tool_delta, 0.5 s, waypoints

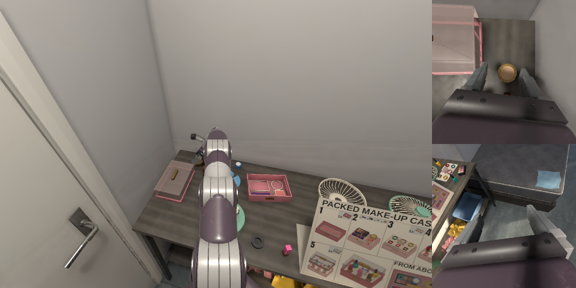R 451 548 -310, 75 64 14, 18 0 -98, 94. L -101 749 747, -47 86 20, 42 2 91, 68. Base. Head 59 41. Camera 811, 0 66 75, 100 0 0

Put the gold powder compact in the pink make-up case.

R500500500 L489512523 B500500500
